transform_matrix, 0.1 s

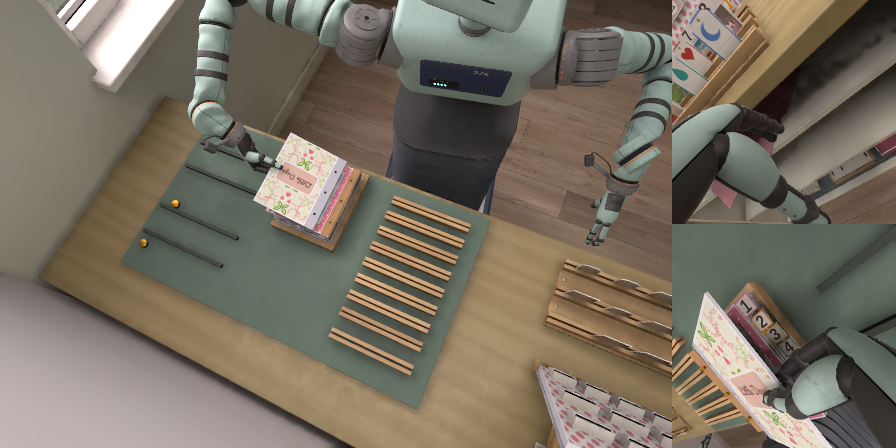R 386 -375 884, 15 99 -4, 9 -6 -99, 0, tips 13 31 104, 17 43 104, 4 41 104. L 287 383 721, -1 0 -100, -100 0 1, 81, tips 13 10 103, 18 -89 104, 3 -90 105. Base. Camera 837 -8 1832, -34 -19 -92, -26 96 -10
right matrix: 0.984 0.095 0.153 0.386 -0.148 -0.060 0.987 -0.375 0.102 -0.994 -0.045 0.884; gripper: 0.000; thumb: 0.013 0.031 0.104; index: 0.017 0.043 0.104; middle: 0.004 0.041 0.104
left matrix: 0.001 -1.000 -0.005 0.287 -1.000 -0.001 -0.003 0.383 0.003 0.005 -1.000 0.721; gripper: 0.081; thumb: 0.013 0.010 0.103; index: 0.018 -0.089 0.104; middle: 0.003 -0.090 0.105
base: 0.000 0.000 0.000

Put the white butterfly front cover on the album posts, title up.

right matrix: 0.982 0.112 0.154 0.383 -0.147 -0.065 0.987 -0.395 0.121 -0.992 -0.047 0.884; thumb: 0.012 0.042 0.100; index: 0.017 0.039 0.102; middle: 0.004 0.038 0.103
left matrix: 0.001 -1.000 -0.005 0.287 -1.000 -0.001 -0.002 0.383 0.002 0.006 -1.000 0.720
base: 0.000 0.000 -0.001
